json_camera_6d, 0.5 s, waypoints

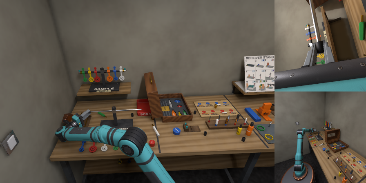R -362 155 1279, 57 -57 59, 3 73 68, 19. Base. Camera 939, -4 -86 -52
{"arm": {"position": [-0.362, 0.155, 1.279], "rotation": [0.819, 0.376, -0.433, 0.027, 0.729, 0.684], "gripper": 0.019}, "base": [0.000, 0.000, 0.000]}

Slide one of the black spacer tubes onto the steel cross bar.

{"arm": {"position": [-0.349, 0.154, 1.279], "rotation": [0.819, 0.376, -0.434, 0.026, 0.730, 0.683], "gripper": 0.000}, "base": [0.000, 0.000, 0.000]}
